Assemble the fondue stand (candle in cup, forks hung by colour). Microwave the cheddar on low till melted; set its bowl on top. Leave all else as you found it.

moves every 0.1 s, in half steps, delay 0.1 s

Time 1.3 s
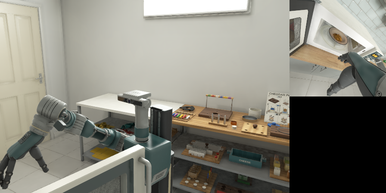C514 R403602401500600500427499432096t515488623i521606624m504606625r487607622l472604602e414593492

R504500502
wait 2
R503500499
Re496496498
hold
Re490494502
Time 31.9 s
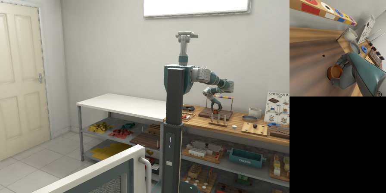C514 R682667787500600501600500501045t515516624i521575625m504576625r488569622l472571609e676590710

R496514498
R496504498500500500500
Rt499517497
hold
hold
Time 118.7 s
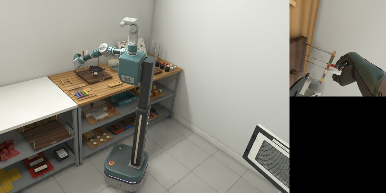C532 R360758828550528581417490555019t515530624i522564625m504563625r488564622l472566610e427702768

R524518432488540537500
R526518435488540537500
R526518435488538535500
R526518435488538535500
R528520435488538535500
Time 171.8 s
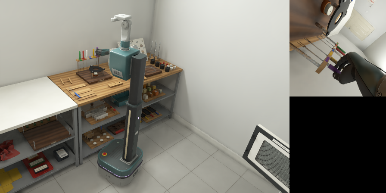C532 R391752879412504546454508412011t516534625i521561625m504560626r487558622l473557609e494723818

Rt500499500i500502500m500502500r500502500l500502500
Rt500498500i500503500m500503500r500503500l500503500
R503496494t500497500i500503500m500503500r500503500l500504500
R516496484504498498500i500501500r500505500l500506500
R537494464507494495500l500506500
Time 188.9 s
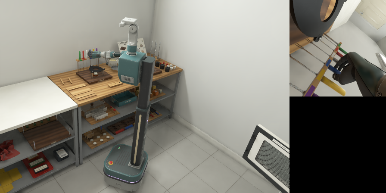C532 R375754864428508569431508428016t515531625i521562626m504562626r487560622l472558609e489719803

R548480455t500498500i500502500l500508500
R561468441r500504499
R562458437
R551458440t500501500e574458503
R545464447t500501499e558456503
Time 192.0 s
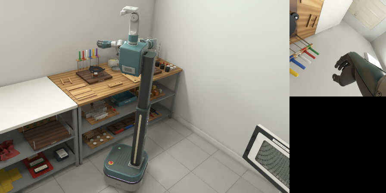C532 R404711833428508569431508428020t515529624i521564625m504564626r487565621l472566609e533684799

R502478496e498468500
Re498482502
hold
R500498498
hold
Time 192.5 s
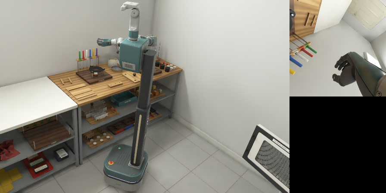C532 R404707833428508569431508428020t515529624i521564625m504564626r487565621l472566609e533679799

hold
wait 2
R500500496498500502500
R500502496494502501500
R498502496492504499500
R499502494490504499500
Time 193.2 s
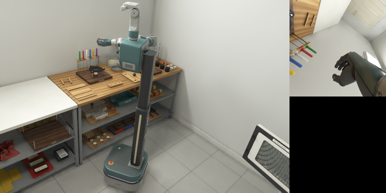C532 R404707833428509569431506428020t515529624i521564625m504564626r487565621l472566609e533679799

R499506494488504501500
R497508492486506500500
R495506491484506500500
R493508487482506500500
R492510485480506500500
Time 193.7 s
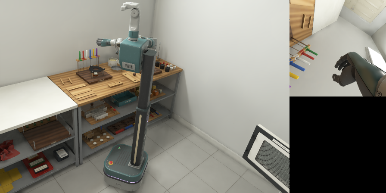C532 R403709832432518571428498431020t515529624i521564625m504564626r487565621l472566609e532684798

R488510480478506499500e488524497
R485512476474506499500e486522498
R481512472470506500500e482524498
R476512465468506500500e476528497
R471512458466506500500e474532495
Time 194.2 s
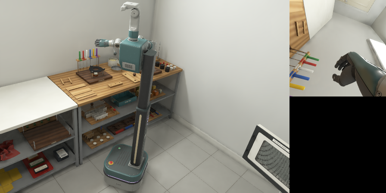C532 R400713828436533569424483437020t515529624i521564625m504564626r487565621l472566609e529692796

R466512450462504501500e470534494
R461512439458504501500e464534496
R456510428454502501500
R451504418452500500500
R447500405448496500500e444530495
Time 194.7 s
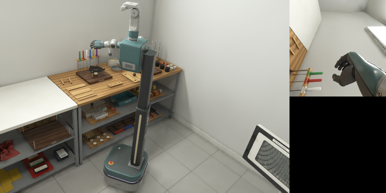C532 R390717814438556555422462450020t515529624i521564625m504564626r487565621l472566609e520703794

R443494390446494498500e438524497
R440488380446492496500e430522496
R439482366444490493500e422522493
R443472352445488491500e416518492
R448464343445486489500e408510491
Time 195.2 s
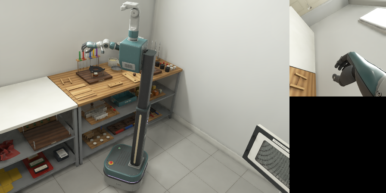C532 R374717784438576519422445470020t515529624i521564625m504564626r487565621l472566609e502712791

R455456336447484486500e403502488
R466450329452482480500e399492486
R478444326458480479500e395482485
R491442326465480476500e395472483
R502444331471482472500e395462482
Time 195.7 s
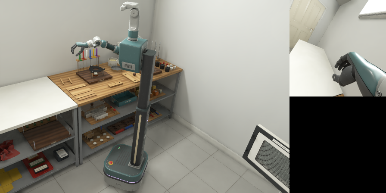C532 R363706740451583475417446483020t515529624i521564625m504564626r487565621l472566609e475713788

R515446337477484471500e396452480
R528452346483486470500e402444478
R537456357491488471500e404432475
R544464370499492472500e411422471
R550476385505496472500e417416466
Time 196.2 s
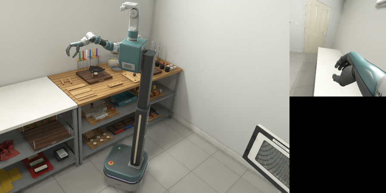C532 R368693698478586454408466480020t515529624i521564625m504564626r487565621l472566609e448699782

R554486402511500473500e426408465
R554494420517506478500e434406462
R550500435522512483500e442402461
R546506453524516485500e452400460
R540510469525520489500e462398461
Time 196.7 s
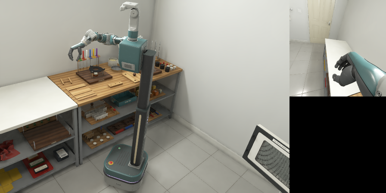C532 R381691675496594465403489480020t515529624i521564625m504564626r487565621l472566609e429676773

R534514484529522495500e471400458
R527514497530526500500e477402455
R521512509530528504500e485406454
R514508518527530507500e493410455
R509502525527530513500e499412456
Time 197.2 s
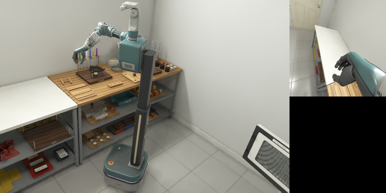C532 R389694673495599490400495500020t515529624i521564625m504564626r487565621l472566609e421650761

R504498533526528517500e505416458
R500492536524528519500e509426459
R497488540522528519500e513430461
R495484540520526520500e515438461
R495480540519524522500e514444463
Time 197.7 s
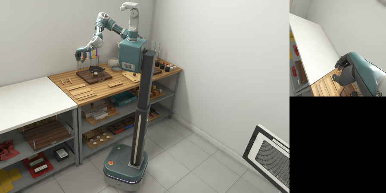C532 R389693684481597514405478524020t515529624i521564625m504564626r487565621l472566609e423629750

R496480538517522522500e514452465
R496478534516520522500e516456468
R496478530514516520500e515462472
R497478526512514518500e515468476
R497480524508512515500e512476481
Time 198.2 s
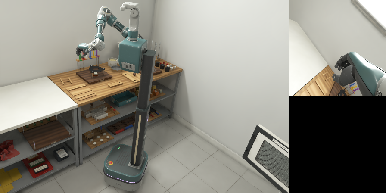C532 R387688694467589533418456536020t515529624i521564625m504564626r487565621l472566609e427616742

R498482518507510513500e512480485
R500486514507508511500e508484487
R501490508505504509500e505490491
R502494502
hold
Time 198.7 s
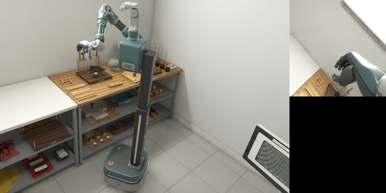C532 R386683700461582541426445539020t515529624i521564625m504564626r487565621l472566609e430611738

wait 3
R502500498
hold
hold
R502500498
B501500501
B502502504
B503504509
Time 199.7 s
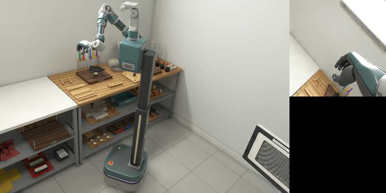C532 R386683700460582541426445539020t515529624i521564625m504564626r487565621l472566609e430611738

B504506513
B505507517
B506509521
B507511525
B509513529
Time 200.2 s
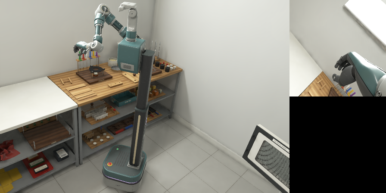C532 R381683691458582539424445535020t515529624i521564625m504564626r487565621l472566609e424611732

B510514533
B511516537
B511518541
B512520545
B514521548
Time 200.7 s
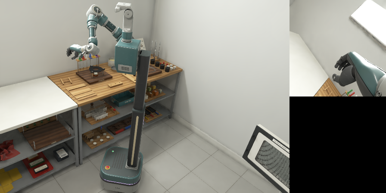C532 R373683669453582533420445524020t515529624i521564625m504564626r487565621l472566609e411611716

B515522552
B516524555
B516526558
B517527561
B518528565
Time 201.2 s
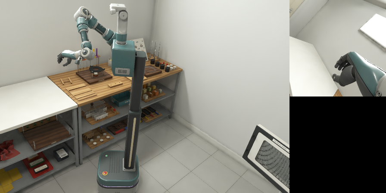C532 R367683634448582523417445508020t515529624i521564625m504564626r487565621l472566609e395611689

B519530568
B519531570
B520532572
B520533575
B521535578
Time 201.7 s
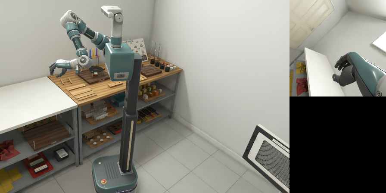C532 R369683589443582509418445487020t515529624i521564625m504564626r487565621l472566609e383611650

B522536580
B522537582
B522537583
B523538585
B524538586
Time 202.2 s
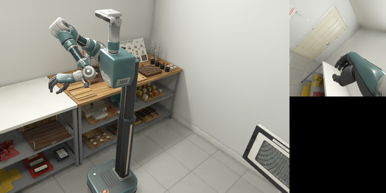C532 R386683539443582492425445463020t515529624i521564625m504564626r487565621l472566609e381611602

B524539588
B523540589
B524540590
B524541590
B524541591
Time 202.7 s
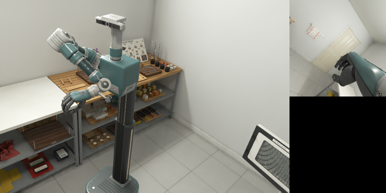C532 R420683493449582474441445442020t515529624i521564625m504564626r487565621l472566609e395611551

B524541591
B524540592
B524541591
B524541591
B525541590
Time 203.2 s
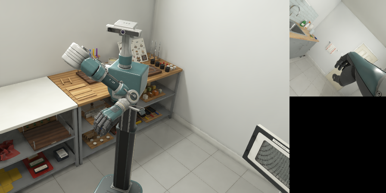C532 R468683460460582459463445425020t515529624i521564625m504564626r487565621l472566609e426611506

B524540590
B524539589
B523539588
B523539587
B523538586
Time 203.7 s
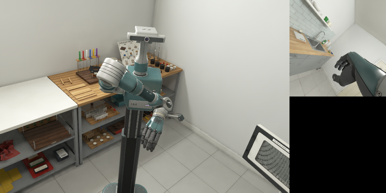C532 R524683444475582448489445417020t515529624i521564625m504564626r487565621l472566609e469611475

B523537584
B522537582
B522536580
B521535578
B521533576
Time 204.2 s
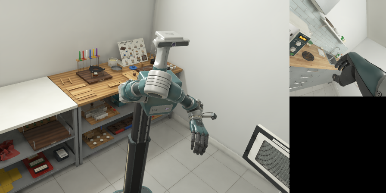C532 R577683446492582443514445418020t515529624i521564625m504564626r487565621l472566609e516611459

B520532574
B520531571
B519530568
B518529565
B517528562
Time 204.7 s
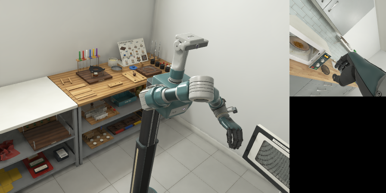C532 R621683461507582443535445424020t515529624i521564625m504564626r487565621l472566609e560611457

B516526559
B516524556
B515523553
B514522549
B513520545
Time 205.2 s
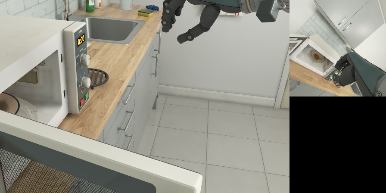C527 R517545405453582533420445524020t515529624i521564625m504564626r487565621l472566609e554473453

B512518542
B511516538
B510515534
B509513530
B508511526
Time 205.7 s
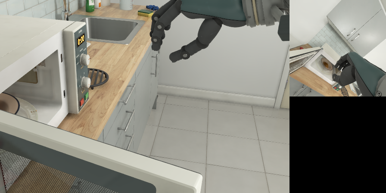C527 R512545380449582526418445512020t515529624i521564625m504564626r487565621l472566609e542473432

B506509522
B505508518
B504506514
B503504510
B502502506
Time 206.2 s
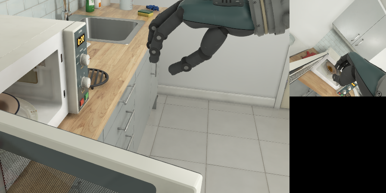C527 R511545368447582522417445506020t515529624i521564625m504564626r487565621l472566609e536473420

hold
hold
hold
hold
hold
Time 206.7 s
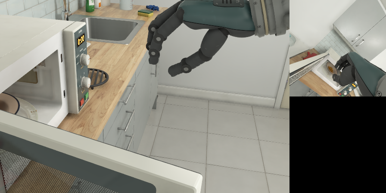C527 R511545367447582521417445506020t515529624i521564625m504564626r487565621l472566609e536473419

R479504469497490494500t500498500i500503500m500502499r500501500l500503500
R456510439494482489500t500492500i500508500m500508499r500507500l500508500
R441514419494476486500t500487500i500513500m500513500r501512500l500513500
R437516412494472483500t500485500i500515500m500515500r501513500l500515500e482528502
R436516411493472485500r500511500e482530499
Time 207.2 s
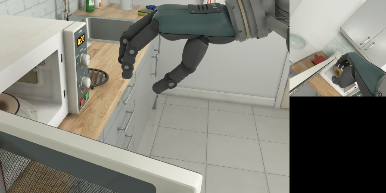C527 R501548354452587512413452497039t515520624i521574625m504574625r487574621l472577609e533476420

R437514412493472485500e479536496
R437514412493472485500e477542492
R436518411491472483500e470560491
R440534418491472486500e463584492
R449552429493476487500e460608495
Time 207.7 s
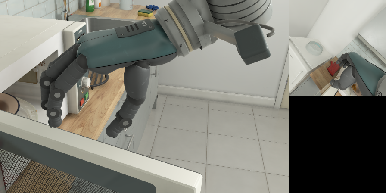C527 R484553331464593497409465477055t515512624i521582625m504581625r487583621l472584609e528486418

R468576458494484492500e463620501
R488594486496490496500e475600503
R504602504
R512596514
R516576524
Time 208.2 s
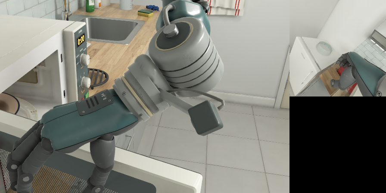C527 R479574325470595490410469469055t515512624i521582625m504581625r487583621l472584609e520511417

R519552538
R528524554500502500500e493506543
R538508567500504500500e494490552
R544498575500506500500e496486560
R547500581500508500500e497490564
